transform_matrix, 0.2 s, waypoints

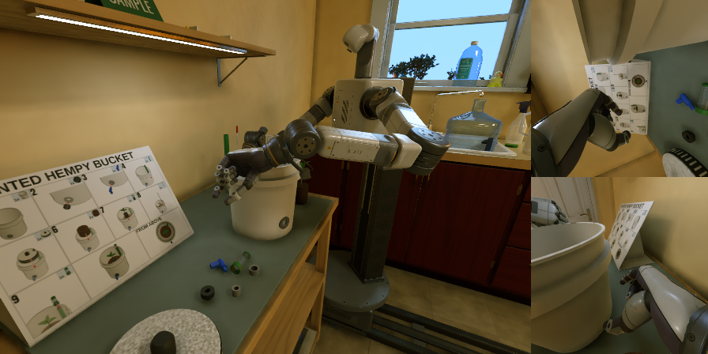R 590 210 120, -13 67 -73, 94 33 13, 54, tips 15 0 124, 15 94 126, 6 44 74, -10 40 66, -22 39 59. L 674 533 210, 68 42 -60, -52 86 2, 20, tips 15 -23 124, 15 -72 125, 6 -43 74, -10 -41 66, -21 -39 59. Base. Camera 682 1088 456, -18 -92 -34, -98 19 1
right matrix: -0.324 0.936 -0.135 0.590 0.665 0.327 0.671 0.210 0.673 0.128 -0.729 0.120; gripper: 0.054; thumb: 0.015 0.000 0.124; index: 0.015 0.094 0.126; middle: 0.006 0.044 0.074; ring: -0.010 0.040 0.066; little: -0.022 0.039 0.059
left matrix: -0.524 -0.516 0.678 0.674 -0.299 0.857 0.420 0.533 -0.798 0.017 -0.603 0.210; gripper: 0.020; thumb: 0.015 -0.023 0.124; index: 0.015 -0.072 0.125; middle: 0.006 -0.043 0.074; ring: -0.010 -0.041 0.066; little: -0.021 -0.039 0.059
base: 0.000 0.000 0.000

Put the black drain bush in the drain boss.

right matrix: -0.303 0.919 -0.253 0.594 0.660 0.394 0.640 0.224 0.687 0.027 -0.726 0.091; thumb: 0.015 -0.001 0.124; index: 0.015 0.095 0.126; middle: 0.006 0.044 0.075; ring: -0.010 0.040 0.067; little: -0.021 0.038 0.059
left matrix: -0.476 -0.616 0.627 0.686 -0.354 0.787 0.505 0.567 -0.805 0.018 -0.593 0.166; index: 0.015 -0.071 0.125; little: -0.021 -0.039 0.060
